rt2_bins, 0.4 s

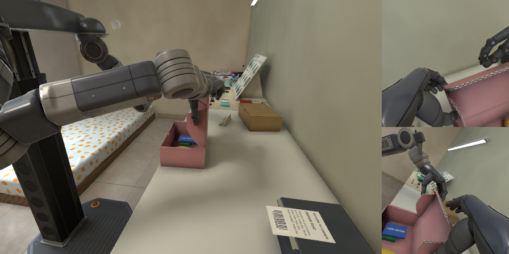R 582 -54 986, 8 52 -85, 23 82 53, 96, tips 15 -12 123, 21 106 124, 4 107 125, -13 107 122, -28 104 102. L 583 102 966, 34 -38 -86, -94 -7 -34, 54, tips 15 -13 124, 21 -81 125, 4 -81 125, -12 -82 122, -27 -84 109. Base. Camera 636 -590 1149, -15 91 -39, 99 17 1

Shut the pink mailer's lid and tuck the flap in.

0 119 127 119 128 125 136 1 128 128 128 128 128 128 128 128 128 128 128 128 128 128 128 121 128 125 128 128 128 112 128 129 128 128 128 128 128 128 128 128 128 128 128 128 128 128 128 128
